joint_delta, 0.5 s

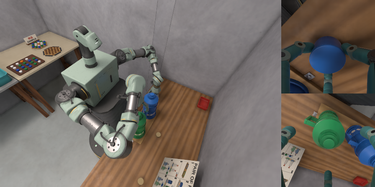R joints 94 15 -70 124 -123 132 159, 330 -24 349, 0 0 -100, 9 100 0, 127, tips 0 -72 147, 62 35 147, -62 36 147. L joints 41 73 -74 121 -143 85 107, 323 374 32, 0 0 -100, 17 99 0, 55, tips 0 35 145, 31 -18 146, -31 -18 145. Torso joints 427. Base. Camera 533 -390 1025, -27 57 -78, 88 48 4

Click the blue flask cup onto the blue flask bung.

R500500500500500500500501t500501500i500500500m500500500 L635520540613547687388486t500472488i463521479m536520480 B500500500
